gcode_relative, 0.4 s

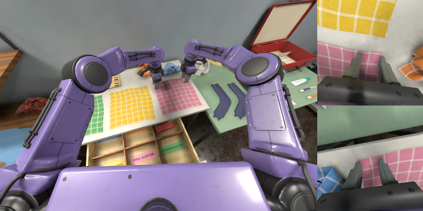R 652 -200 132, 0 0 -100, -97 -26 0, 40. L 600 1 132, 0 0 -100, 97 26 0, 40. Base. Camera 117 -2 651, 53 -2 -85, -3 -100 0

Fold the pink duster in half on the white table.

T1 G91 G1 X-4.3 Y-0.7 Z0.9 A0.0 B-0.1 C0.0 S29.8
T2 G91 G1 X-4.4 Y-1.0 Z0.2 A0.0 B-0.2 C0.0 S28.4
